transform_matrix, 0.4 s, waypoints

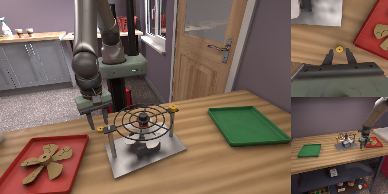R 598 -119 888, 0 0 -100, 29 -96 0, 40. Base. Camera 1082 -63 1258, -84 22 -50, 27 96 -3
matrix: 0.958 0.288 0.000 0.598 0.288 -0.958 0.000 -0.119 0.000 0.000 -1.000 0.888; gripper: 0.040
base: 0.000 0.000 0.000

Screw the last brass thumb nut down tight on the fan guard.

matrix: 0.958 0.288 0.000 0.597 0.288 -0.958 0.000 -0.119 0.000 0.000 -1.000 0.865
